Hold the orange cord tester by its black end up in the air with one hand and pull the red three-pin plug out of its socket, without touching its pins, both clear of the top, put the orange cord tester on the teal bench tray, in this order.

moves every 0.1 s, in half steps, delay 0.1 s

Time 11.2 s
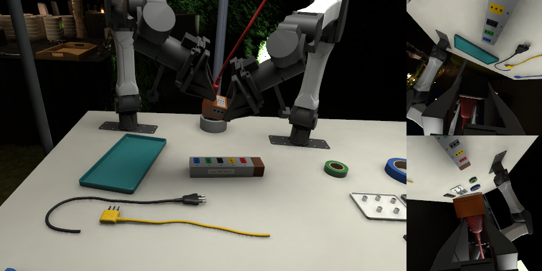C526 R508550398590542509501476597033 L514562403417554516499527404050

hold
hold
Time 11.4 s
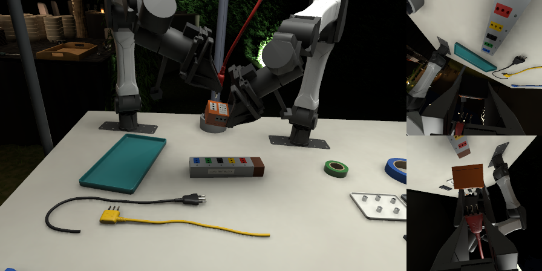C526 R512540395594533509494488599033 L518571408426563522504537407050

hold
hold
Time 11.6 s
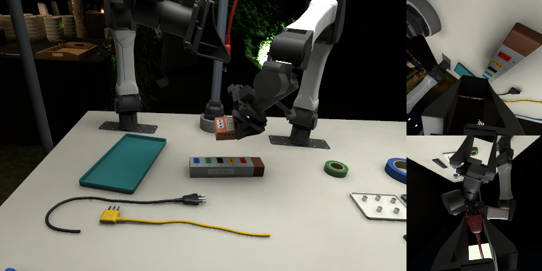C526 R513528396597523509489504599033 L524578414435570530511547412050

hold
hold
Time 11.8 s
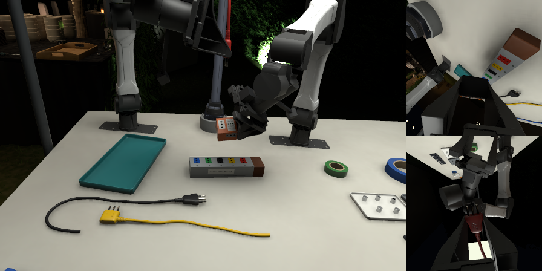C526 R513527396597522510488506599033 L524579414436571530511548413050

hold
hold
